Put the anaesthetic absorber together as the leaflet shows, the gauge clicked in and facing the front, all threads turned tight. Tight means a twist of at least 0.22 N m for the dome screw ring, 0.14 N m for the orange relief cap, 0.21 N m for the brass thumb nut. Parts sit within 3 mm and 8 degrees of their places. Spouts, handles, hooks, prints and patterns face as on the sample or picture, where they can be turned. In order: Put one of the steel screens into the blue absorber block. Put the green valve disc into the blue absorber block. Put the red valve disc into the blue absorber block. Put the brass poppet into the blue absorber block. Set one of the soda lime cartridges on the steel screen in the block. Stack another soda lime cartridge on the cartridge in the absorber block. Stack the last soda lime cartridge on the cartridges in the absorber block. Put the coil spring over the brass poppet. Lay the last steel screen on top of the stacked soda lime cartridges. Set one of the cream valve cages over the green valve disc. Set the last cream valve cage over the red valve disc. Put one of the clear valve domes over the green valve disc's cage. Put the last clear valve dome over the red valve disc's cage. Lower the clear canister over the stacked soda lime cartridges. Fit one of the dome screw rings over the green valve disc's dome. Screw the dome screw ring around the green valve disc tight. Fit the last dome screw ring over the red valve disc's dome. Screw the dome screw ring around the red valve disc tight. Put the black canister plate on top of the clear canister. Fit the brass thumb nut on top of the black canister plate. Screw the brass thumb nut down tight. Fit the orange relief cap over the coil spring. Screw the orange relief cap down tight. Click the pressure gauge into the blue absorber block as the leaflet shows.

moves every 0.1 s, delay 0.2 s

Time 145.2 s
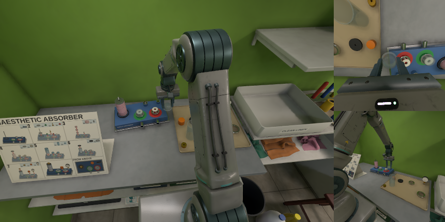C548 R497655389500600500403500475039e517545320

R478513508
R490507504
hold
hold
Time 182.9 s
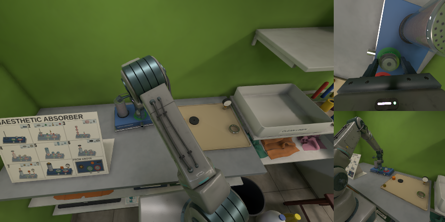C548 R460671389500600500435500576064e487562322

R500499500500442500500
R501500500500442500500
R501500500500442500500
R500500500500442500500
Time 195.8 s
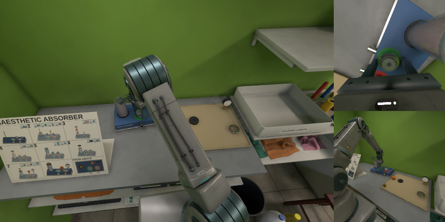C548 R460671389500600500428500570069e487562322

R501492500
R502482499
R511472498500497500500
R524469496500494500500
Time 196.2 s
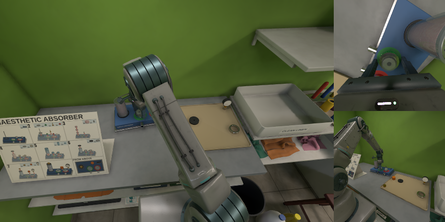C548 R460669389500600500429500570069e487561322

R539474495500489500500
R549484493500484500500
R554493493500481500500
R555499493500480500500
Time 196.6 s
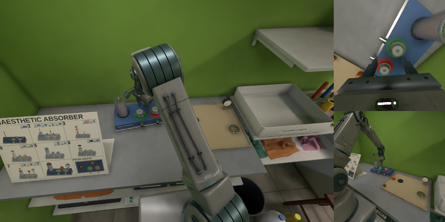C548 R471659388500600500422500562069e494553318

R556503492500479500500
R555505492500480500500
R555506493500480500500
R555506493500480499500
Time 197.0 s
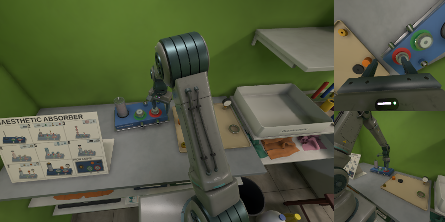C548 R494658385500600500407499537069e508546317

R555506493500480499500
R555506492500480500500
R555507492500480500500
R555507492500480500500
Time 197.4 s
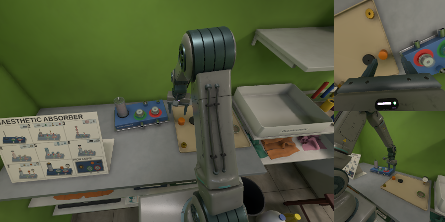C548 R516661383500600500400500510069e520543317

R555506493500479499500
R555506493500480499500
R555507493500480500500
R555507492500480500500
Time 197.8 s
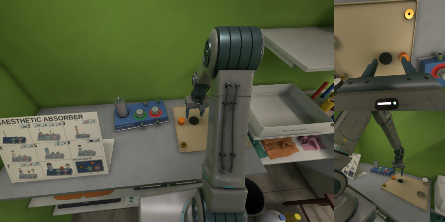C548 R539663380500600500402500481069e533542318

R555507492500480500500
R555506492500480499500
R554507493500480499500
R555508493500480500500
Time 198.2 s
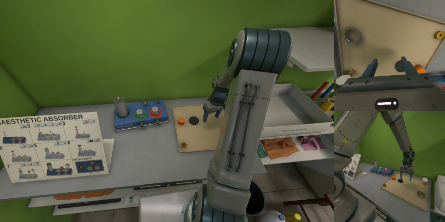C548 R561666377500600500411500454069e546543318

R554509493500481500500
R553510492501484500500
R543510494501490500500
R531511496500495500500
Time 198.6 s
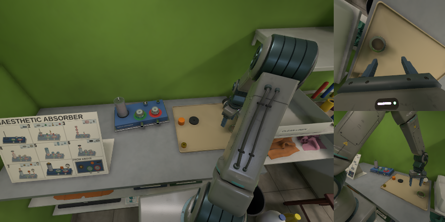C548 R583670375500600500427499432069e560547318

R516507498
R505503499500500499500
hold
R499500500
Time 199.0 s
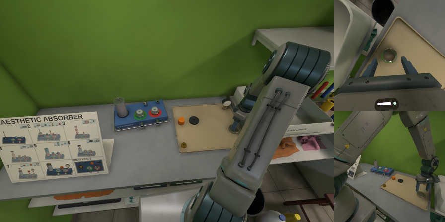C548 R595673373499600500432499427069e569551318

hold
R500505500
R499510500
R499516500
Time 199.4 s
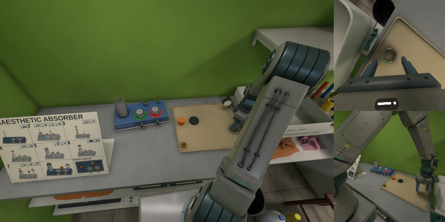C548 R595674373500600500432500427069e568551318

R499520500
R500519500
R500516500
R500510500
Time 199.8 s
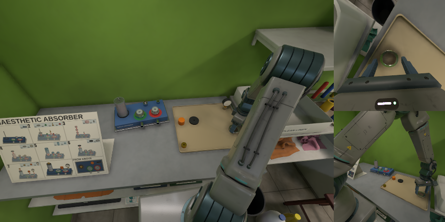C548 R594680373500600500432500427069e570554321

hold
hold
hold
R500500500500500500460
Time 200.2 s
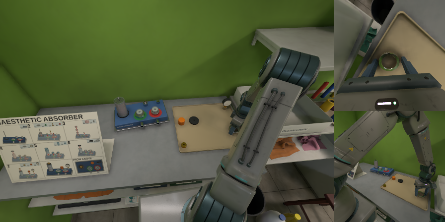C548 R594684373500600500432500427069e571556323

R500500500500500500460
R500500500500500500460
R500500500500500500490
R499497500500500500490
R497489501500500500490
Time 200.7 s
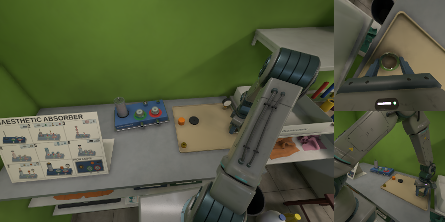C548 R594684373500600500432500427056e571556323

R489481502500498500500
R476478505500493500500
R465480507500488500500
R462483508500483500500
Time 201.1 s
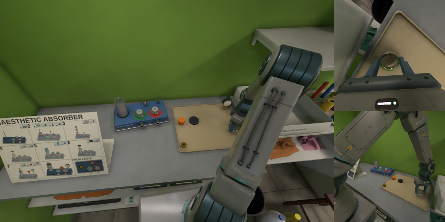C548 R591679374500600500433500426056e569554321

R463487507500481500500
R465489508500481500500
R464490508500481500500
R463490508500480501500
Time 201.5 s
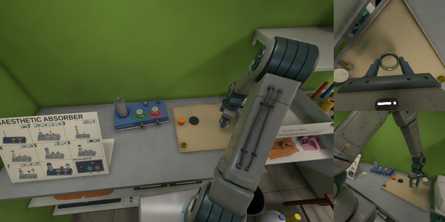C548 R576672377500600500452500412056e562548319

R463491507500480500500
R464491507500481500500
R463492508500481500500
R464492508500481500500
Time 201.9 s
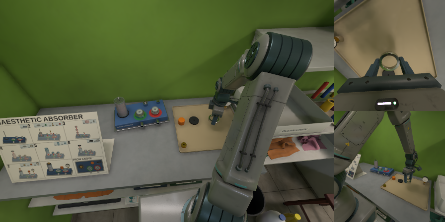C548 R561669379500600500478500402056e557546318

R463492508500480500500
R463492508500481500500
R463493507500481500500
R464493508500481501500
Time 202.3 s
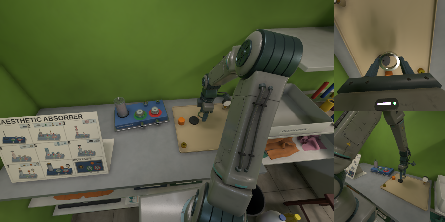C548 R546665382500600500506500400056e552545319

R464493507500480501500
R463493508500480500500
R462494508500481500500
R463494508500481500500
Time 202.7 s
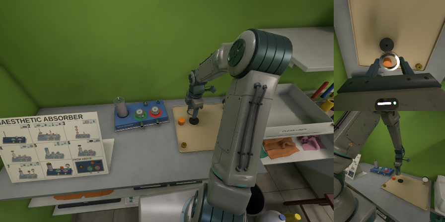C548 R531662385500600500533500406056e548545320

R464494508500481500500
R463494507500481500500e485504508
R463495508500481500500
R462495508500480500500
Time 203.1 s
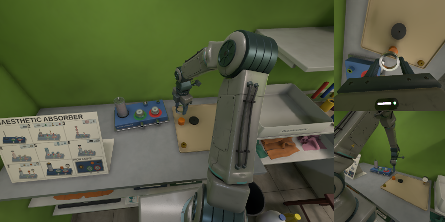C548 R516660388500600500557500418056e543547323

R463495508500480500500
R463496508501481501500
R462498508501481501500
R460500508500482500500
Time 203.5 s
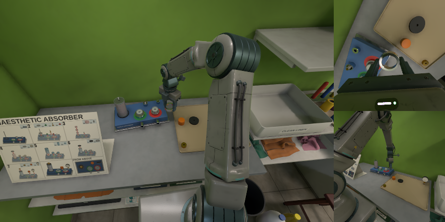C548 R501658391500600500578499437056e537550327

R462503508500486500500
R470507506500492500500
R482509504
R492506502
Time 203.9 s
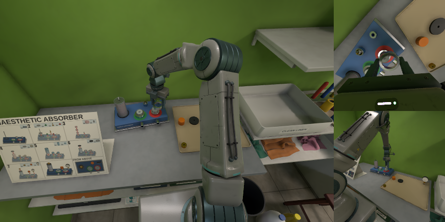C548 R485659394500600500590500456056e531555332

hold
hold
hold
hold
hold
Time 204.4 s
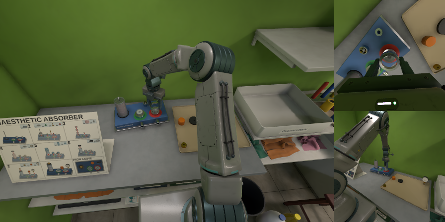C548 R482661395500600500590500457056e528557334

R500501499
R499502500
R499503500
R500504500499500499500
R500505500
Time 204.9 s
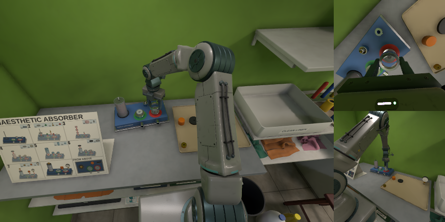C548 R481661395500600500590500457056e528558335

R500505500
R500505500
R500506500
R500506500
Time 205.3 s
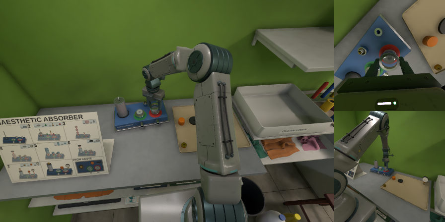C548 R481663395501600499590499457056e527559335

R500506500
R500504500
R500504500
R500503500
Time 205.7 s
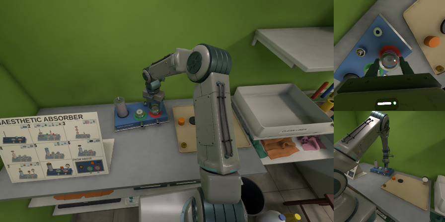C548 R481666395501600499590499457056e527560336

R500503500
R500502500
R500503500
R500504500
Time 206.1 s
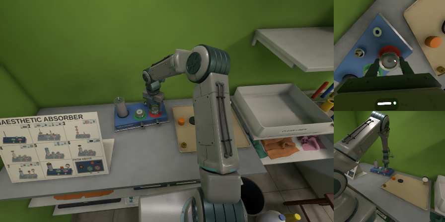C548 R481667395501600499590499457056e527561337

R501505500
R501504499
R501503499
R500502499
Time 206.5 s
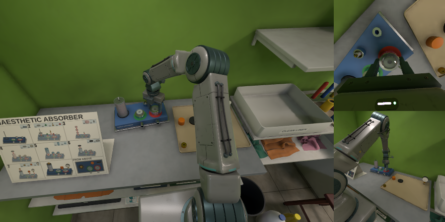C548 R481669395501600499590499457056e527561337

R500503500
R500503500
R500500500
hold
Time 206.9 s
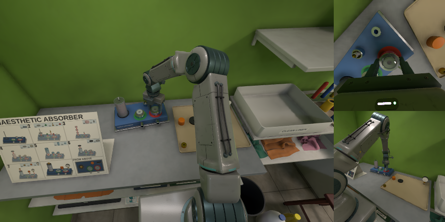C548 R481670395501600499590499457056e527562338

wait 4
R501500500
R501501500
R501502500500502500500
R500502500500516500500
R501502500500532500500
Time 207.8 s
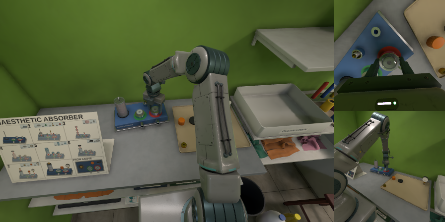C548 R481670395501600499590499457056e527562338

R500501501500546500500
R501500500500553499500
R501500500500557499500
R501500500500558499500
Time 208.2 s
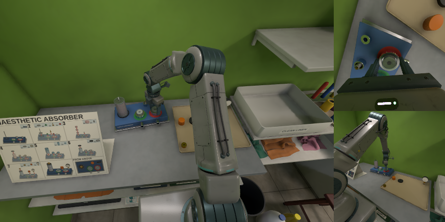C548 R481670395500600499560499420056e524561337

R501500500499558499500
R501500500499558499500
R501500499499558499500
R501500499499558499500
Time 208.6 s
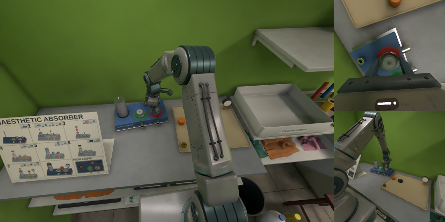C548 R482670395500600500483500401056e516559334

R501500499499558500500
R501500498499558500500
R501501498499558500500
R501501498499558500500
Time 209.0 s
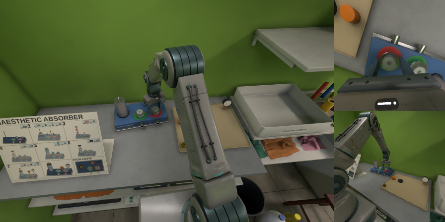C548 R482670395500600500416500445056e509558331

R500501498499558500500
R500501498499558500500
R500501498499558500500
R500501498499558500500
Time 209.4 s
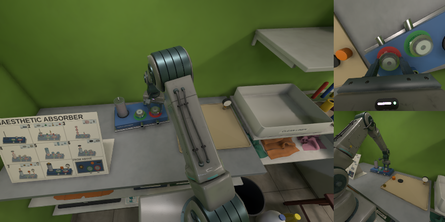C548 R482670395500600500403500524056e502558328

R499501498499558500500
R499501498499558500500
R499501498499558500500
R499501498499558499500
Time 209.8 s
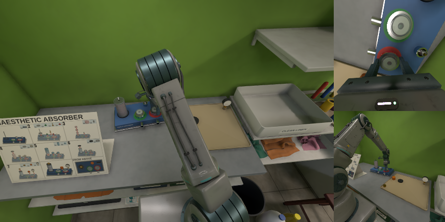C548 R482670395500600500452500587056e494559325

R498501498499558499500
R498501499499556500500
R498501499499551500500
R498501499499542500500
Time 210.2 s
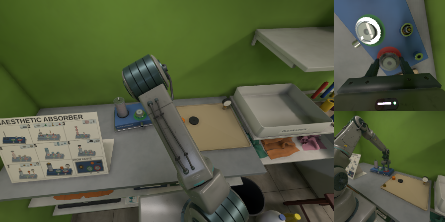C548 R482670395501600500531500595056e487562322

R498501499499525500500
R498501500499510501500
hold
hold
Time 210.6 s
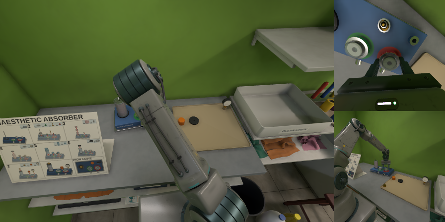C548 R482670395501600500572499569056e481564320

R500500500500500500500
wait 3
R499500500500499500510
R499500500500499500508
R500500500500499500500
